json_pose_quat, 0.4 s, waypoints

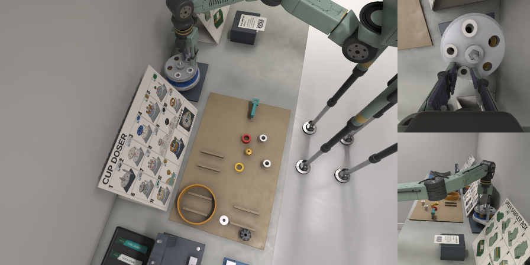R 828 145 132, 0 1 -100, 99 -13 -1, 32. Base. Camera 537 753 961, 17 -35 -92, -95 -29 -7
{"arm": {"position": [0.828, 0.145, 0.132], "rotation": [0.004, -0.751, -0.661, 0.000], "gripper": 0.032}, "base": [0.000, 0.000, 0.000]}

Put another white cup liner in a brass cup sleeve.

{"arm": {"position": [0.829, 0.144, 0.140], "rotation": [0.004, -0.751, -0.660, 0.001]}}
